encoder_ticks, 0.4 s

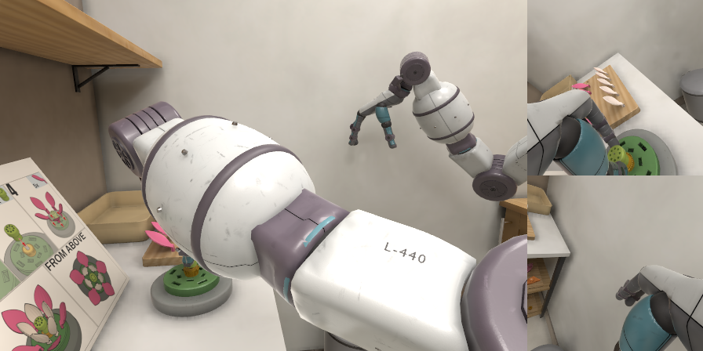R joints 66 19 -24 123 20 -116 34, 684 -113 1021, 0 0 -100, 100 0 0, 119, tips 21 -14 152, 30 130 154, 6 130 155. L joints 30 59 13 94 82 -76 -39, 630 597 888, 2 0 -100, -81 59 -2, 11, tips 22 -35 153, 23 -77 155, 9 -56 78. Torso joints 438. Base. Camera 110 858 1151, 74 -64 -21, -66 -75 -2
2804,2265,1771,3448,2279,732,2434,119,21,-14,152,30,130,154,6,130,155,2388,2721,2200,3119,2986,1182,1606,11,22,-35,153,23,-77,155,9,-56,78,438,0,0,2048

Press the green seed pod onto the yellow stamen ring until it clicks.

2804,2265,1771,3447,2278,732,2434,119,21,-14,152,30,130,154,6,130,155,2387,2718,2196,3115,2983,1186,1601,0,26,-63,144,28,-51,145,9,-56,78,438,0,0,2048
